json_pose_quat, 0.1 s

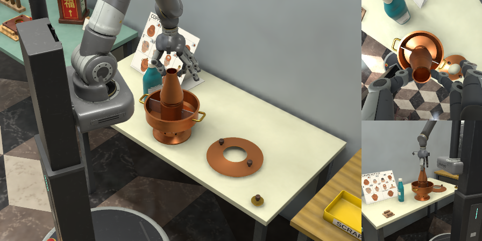R 406 195 312, 2 -2 -100, 87 -49 3, 38, tips 0 -33 175, 30 100 175, 0 29 177, -30 99 175. Base. Camera -274 -1460 1546, 31 71 -64, 92 -40 0
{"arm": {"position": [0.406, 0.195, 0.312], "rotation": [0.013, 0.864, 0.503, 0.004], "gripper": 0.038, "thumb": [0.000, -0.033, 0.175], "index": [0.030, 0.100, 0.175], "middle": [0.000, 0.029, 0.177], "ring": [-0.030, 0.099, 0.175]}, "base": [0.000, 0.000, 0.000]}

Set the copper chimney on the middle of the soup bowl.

{"arm": {"position": [0.405, 0.194, 0.307], "gripper": 0.024, "thumb": [0.000, -0.012, 0.169], "index": [0.030, 0.099, 0.175], "middle": [0.000, -0.001, 0.166]}}
